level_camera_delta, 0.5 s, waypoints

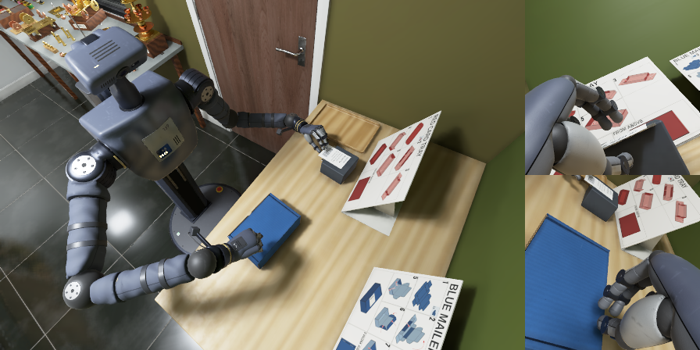R -113 815 249, 16 98 13, 78 -20 59, 4, tips 15 37 125, 23 56 125, 7 57 125, -10 40 66, -22 39 59. L 175 889 684, 48 43 -77, -33 90 29, 34, tips 15 -23 125, 24 -72 126, 6 -71 125, -10 -41 66, -21 -39 60. Base. Camera 969, -8 84 53, 100 9 0

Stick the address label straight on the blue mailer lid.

R500500500t500500500i500500500m499500500r500500500l500500500 L512501489500500500493t500494500i500505500m500504500r500500500l500500500
